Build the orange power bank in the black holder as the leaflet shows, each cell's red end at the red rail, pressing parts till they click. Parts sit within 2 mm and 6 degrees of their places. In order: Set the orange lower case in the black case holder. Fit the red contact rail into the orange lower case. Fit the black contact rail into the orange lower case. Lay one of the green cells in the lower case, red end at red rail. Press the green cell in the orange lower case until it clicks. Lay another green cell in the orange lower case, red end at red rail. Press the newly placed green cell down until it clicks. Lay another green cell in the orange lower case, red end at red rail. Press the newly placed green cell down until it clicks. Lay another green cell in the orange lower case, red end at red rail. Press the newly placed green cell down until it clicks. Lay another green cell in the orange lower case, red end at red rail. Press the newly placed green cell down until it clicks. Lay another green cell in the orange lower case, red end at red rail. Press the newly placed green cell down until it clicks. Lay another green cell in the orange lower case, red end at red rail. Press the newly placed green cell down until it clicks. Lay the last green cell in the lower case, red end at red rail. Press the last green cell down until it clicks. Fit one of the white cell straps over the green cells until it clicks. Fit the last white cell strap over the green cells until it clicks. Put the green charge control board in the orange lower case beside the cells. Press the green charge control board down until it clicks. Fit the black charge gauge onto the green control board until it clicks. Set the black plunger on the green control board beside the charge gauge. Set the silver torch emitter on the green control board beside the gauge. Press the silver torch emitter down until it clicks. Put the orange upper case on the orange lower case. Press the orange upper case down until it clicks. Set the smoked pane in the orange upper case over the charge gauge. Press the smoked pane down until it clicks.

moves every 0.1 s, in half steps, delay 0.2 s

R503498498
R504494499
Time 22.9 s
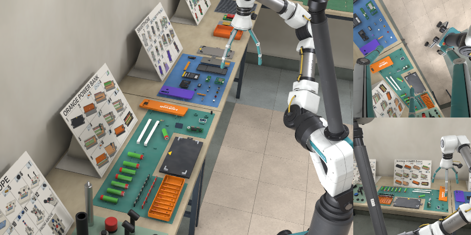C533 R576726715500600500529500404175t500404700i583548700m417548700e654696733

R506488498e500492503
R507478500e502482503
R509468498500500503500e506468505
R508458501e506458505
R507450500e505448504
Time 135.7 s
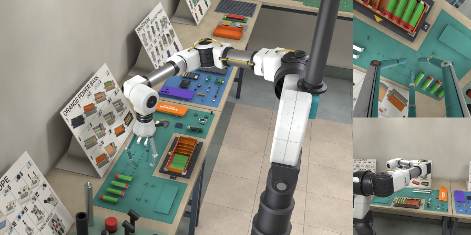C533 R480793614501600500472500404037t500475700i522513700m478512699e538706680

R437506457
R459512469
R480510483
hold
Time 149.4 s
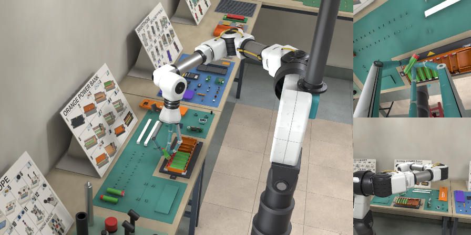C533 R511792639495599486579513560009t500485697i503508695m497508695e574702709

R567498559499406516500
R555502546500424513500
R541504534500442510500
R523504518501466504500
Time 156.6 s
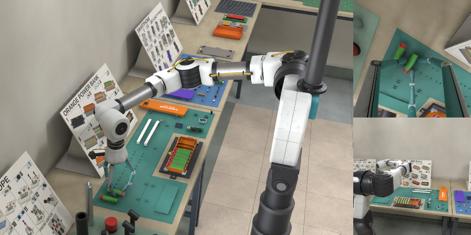C533 R462801588500600500526500596030t500479700i519511700m481511700e524710649

Rt500527489i467481484m532481484
Rt500540481i453472471m547472472
R502498499t500540480i461473473m539473473
Rt500541481i462472473m538472474
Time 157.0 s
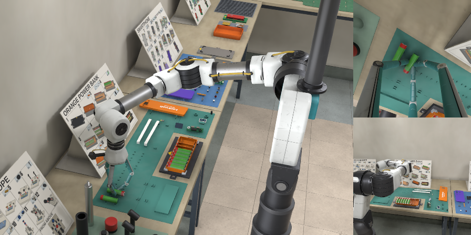C533 R462802588500600500526500596010t500484698i503508695m496508695e524710649

Rt500539482
hold
hold
R503478500500512500500
R506458505498526501500
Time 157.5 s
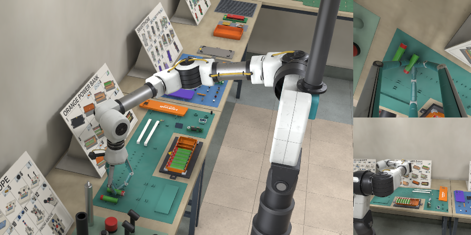C533 R462802587500600500526500596010t500485697i503509696m496509695e524710649

R523442520496554501500
R543444540496576501500
R563460563494596499500
R575478576493604498500
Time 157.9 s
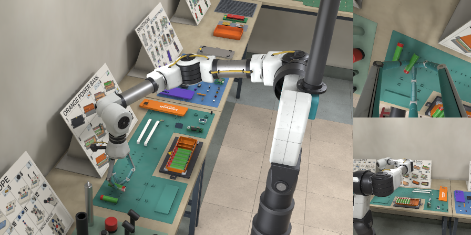C533 R465794591499600498551502586010t500485697i503509696m496509695e526707657

R583492583492610496500
R583498583491610494500
R583498583492610493500e577504602
R583498583491610492500e585504599
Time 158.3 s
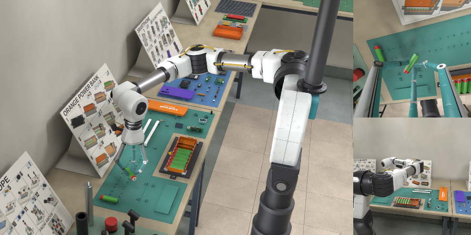C533 R480792607497600494595504530010t500486697i503509696m496509695e537707677

R583498583491610492500e591504594
R584500582490610490500e598506589
R583498583492610489500
R583498583490610487500
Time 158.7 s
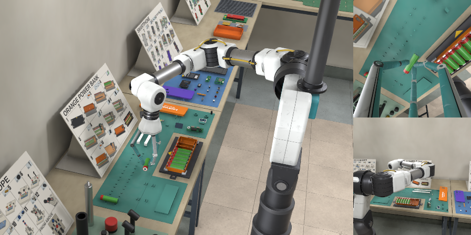C533 R494792622496599490594500465010t500486697i503509696m496509695e552708694

R583498583490610487500
R583498583490608487500
R583498583489608486500
R582498581489608486500
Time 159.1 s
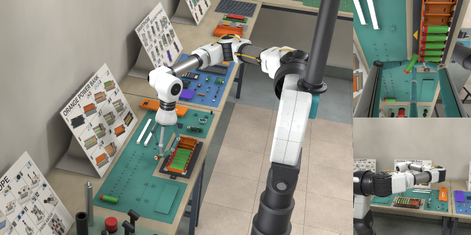C533 R506792635496599487559492419010t500486697i503509696m496509695e572708707

R576498578489602486500e621478544
R571500571491592484500e609474535
R557502555492574486500
R543506540494556489500
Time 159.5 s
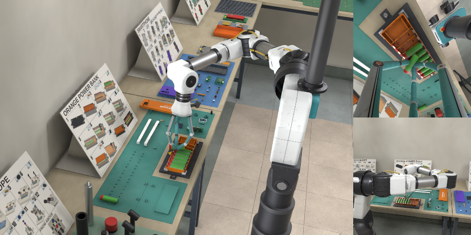C533 R520792649494598483500483401010t500486697i503509696m496509695e592705715

R524504522495532494500
R512502509498514497500
hold
hold
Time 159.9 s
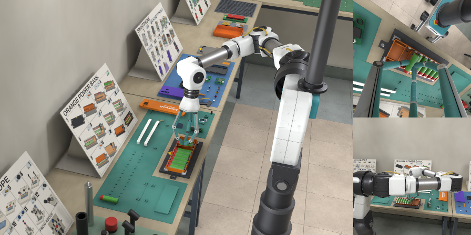C533 R525793654495598481474480405010t500486697i503509696m496509695e601703717

hold
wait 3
R502506499501500502500
R502514499502498503500
R503516498
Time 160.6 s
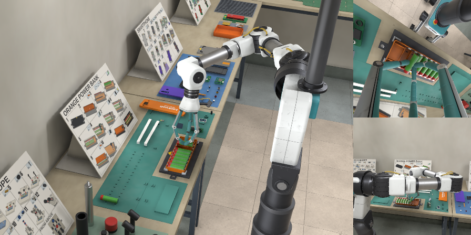C533 R525793654495598481474481405010t500486697i503509696m496509695e600703717

R503512498
R502510496
R500512497t500530488i471477482m530478482
R501508494t500510496i489492495m511492495
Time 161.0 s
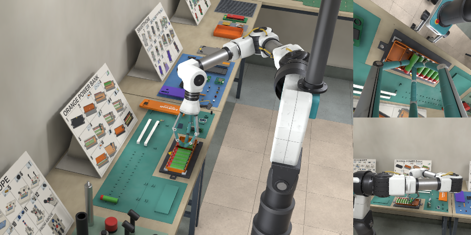C533 R525796654494598482475481405010t500486697i503509696m496509695e601704717

R500502493t500499500i501500500m499500500
Rt500499500i501500500m499500500
Rt500499500i501501500m499501500
Rt500499500i502501500m499501500
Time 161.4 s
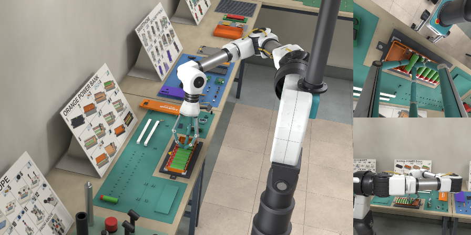C533 R525797654494598482475481405013t500482697i505510696m494510696e600705717

Rt500498500i503502500m498502500
Rt500499500
Rt500501499i502502500
R502496496504500499500i502502500
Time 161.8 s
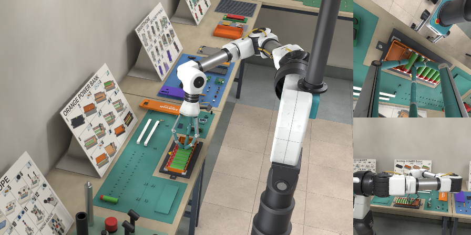C533 R525797654494598482475481405017t500481697i507511696m493511696e600705716

R501486494520500493500t500502500
R500478493536500488500i500501500
R501478504534500489500t500498502i506501502m494501502
R503488518t500496502i508500503m491500503
R507504522t500495502i509499503m491500503
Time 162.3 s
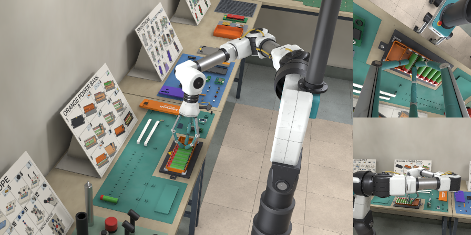C533 R525795654498600494475494403018t500483697i509513696m492512696e591705715

R507516512i506499502m494500502
R502522503m496500501
R500520500t500499500
R500520500i502501501
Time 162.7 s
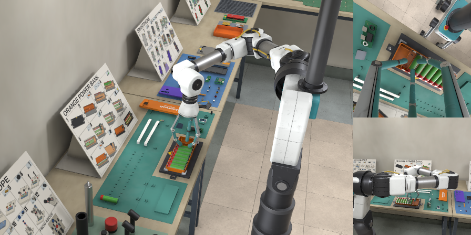C533 R526796657499600500475500403030t500478699i518511699m483511699e592705715

Ri503502502m496502502
Rm495502502
Ri503503503
Rm493503503
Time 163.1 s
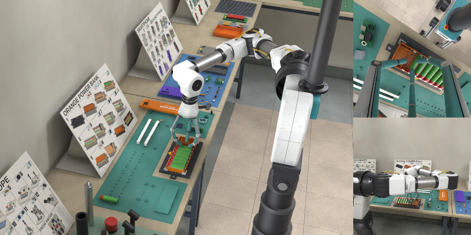C533 R526796657499600499475499403030t500477699i519510697m483510697e592706715

R503516500t500498500i505505504m491504504
R503504500i506505504m489505504
R500492497t500498500i507506504m488505504
R484482479i508505504m488505504
R465476454i509504503m489504502e445498484
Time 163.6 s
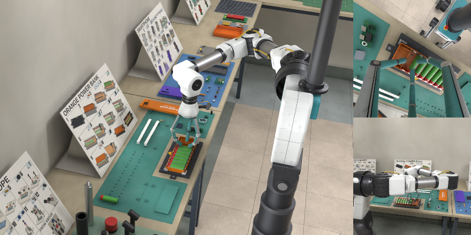C533 R526795658499600500475499403034t500475699i519512699m480512699e592705715

R437480423i503501501m498501500
R414488397i497498498m505498498
R401494379i496497498m507497498
R396496373
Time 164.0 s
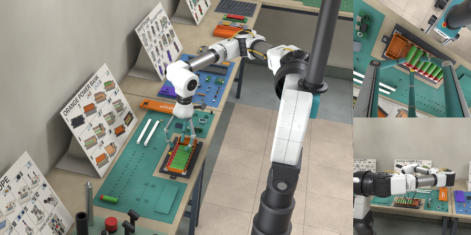C533 R517793647500600500475500403045t500474699i526515701m473515701e577707710

R395496371501502502500
R395498371e377516400
R396498373e384510392
R395498374
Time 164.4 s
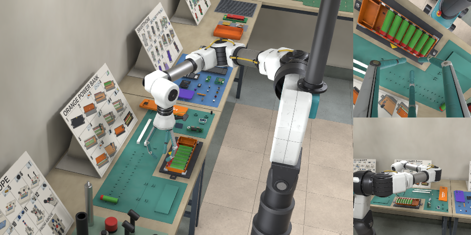C533 R498793625500600500474500403039t500474699i523513700m477513699e553712693

R395498374
R396498373498502501500
R396496373
R398496374
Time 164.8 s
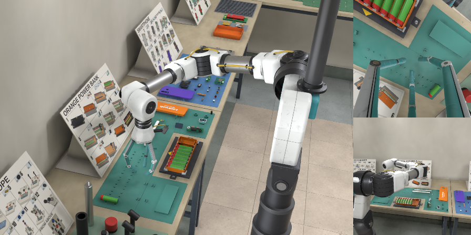C533 R480793603501600500474501404039t500474699i523513700m477513699e535713671

R405498384
R416500398
R435506421
R453510445
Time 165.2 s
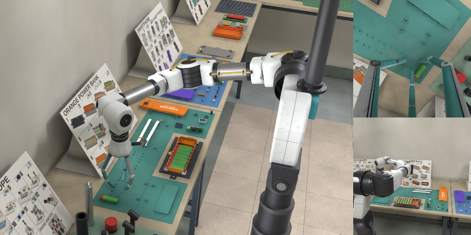C533 R463793582501600500473500404039t500474699i523513700m477513699e524712646

R475510471
R490506487
hold
hold
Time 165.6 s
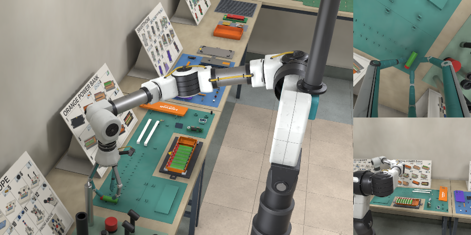C533 R456794575501600500473500404039t500474699i523513700m477513699e522712635

R502498499
hold
hold
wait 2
R502512499
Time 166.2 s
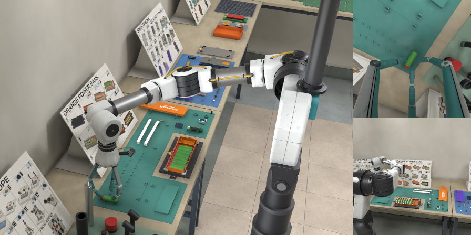C533 R456794575500600500473500404039t500474699i523513700m477513699e522712636

R502528499
R503534498
R503530498
R502520499
R502514499501500502500t500503500i496498499m502499500
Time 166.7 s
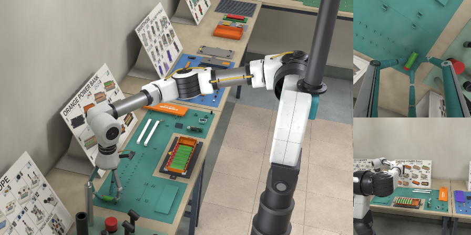C533 R456799575500600500473500404039t500474699i523513700m477513699e522714635

R500506497t500508500i492495499m507496500
Rt500512500i489494500m510494500
Rt500504499i495497499m505497499
Rt500516493i480488491m520489491
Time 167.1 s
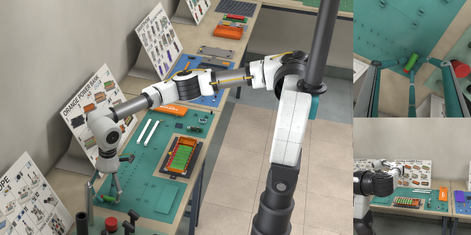C533 R456802575499600500473500404027t500480700i517510699m482510700e522715634

Rt500532485i464478479m536478479
Rt500541480i458472472m542472473
Rt500539482i464474475m536474476
Rt500540481i463472474m537473474
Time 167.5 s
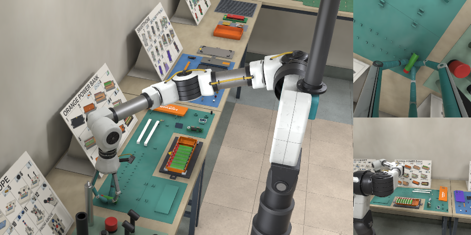C533 R456802575499600500473500404010t500484698i504508695m496508695e522715634

Rm537472475
Ri463472474
Rt500539482
R503496498
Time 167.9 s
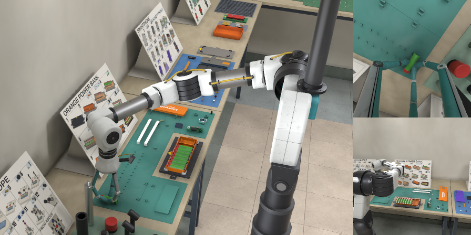C533 R456801575499600500473500404010t500485697i503509695m496509695e522715634

R504478499
R508456504
R526442528497500500500
R548444557496500501500
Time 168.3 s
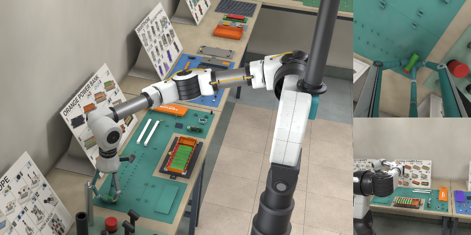C533 R457799575499600500473500404010t500485697i503509695m496509695e522714636

R572462586494500502500
R585480599493500500500
R592494606493500500500
R592498606494500499500
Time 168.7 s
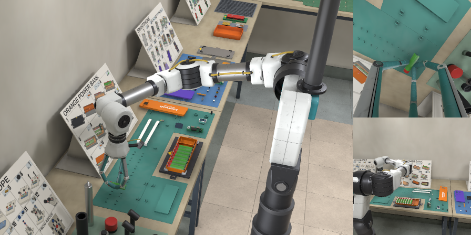C533 R467791588498600497473497404010t500485697i503509695m496509695e527713657

R592498606494500499500
R591498604494500499500
R591498604494500499500
R591498604494500499500
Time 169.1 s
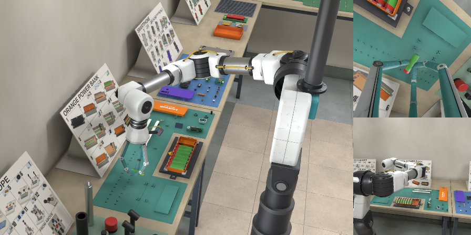C533 R482791607497600493473492404010t500485697i503509695m496509695e541714680

R594498604494500499500
R592498606493500500500
R592498606493500500500e628478589
R591498604493500500500
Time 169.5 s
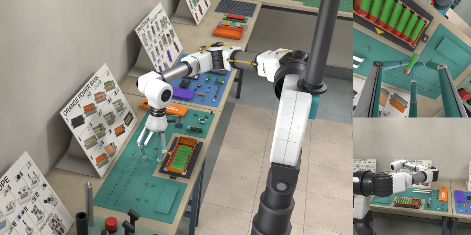C533 R498791625496599489473488404010t500485697i503509695m496509695e561713699

R591498604494500499500
R590498602496500501500
R586498598496500501500
R578498589496500501500
